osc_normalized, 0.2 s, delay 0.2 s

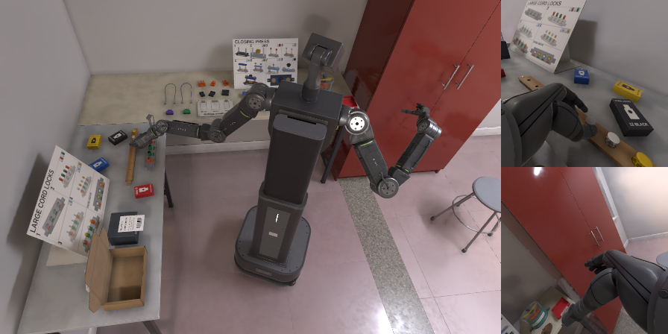R 346 -460 366, 66 68 -32, 72 -70 1, 81, tips 13 -10 103, 18 89 104, 3 90 105, -11 90 102, -24 88 86. L -46 836 38, 13 76 -64, 99 -17 0, 16, tips 13 -20 105, 13 -59 105, 5 -37 62, -9 -34 56, -18 -32 50. Base. Camera -1031 -50 1309, 63 15 -77, 30 -95 6

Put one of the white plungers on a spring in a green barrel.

[0.000, 0.000, 0.000, 0.000, 0.000, 0.000, -1.00, 0.000, 0.000, 0.000, 0.000, 0.000, 0.000, 0.000, 0.000, 0.000, 0.000, 0.000, 0.000, 0.000, 0.000, 0.000, 0.001, 0.006, -0.022, 0.000, 0.000, 0.000, 0.78, 0.000, -0.023, 0.000, 0.003, 0.027, 0.001, 0.000, 0.000, 0.000, 0.000, 0.000, 0.000, 0.000, 0.000, 0.000, 0.000, 0.000, 0.000]
